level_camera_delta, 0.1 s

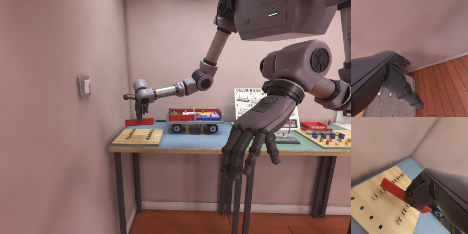R -210 307 1152, 0 100 0, -18 0 98, 0, tips 15 39 123, 21 53 125, 5 53 125, -12 42 56, -28 40 51. L 153 193 379, 5 100 -8, 95 -2 32, 96, tips 15 12 123, 26 -105 124, 5 -106 125, -16 -106 122, -40 -102 103. Base. Camera 415, 0 24 97, 100 0 0

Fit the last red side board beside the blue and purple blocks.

R509496494501475501501t501511497i500494498m500495498r500500501l500500500 L500500500 B500500500
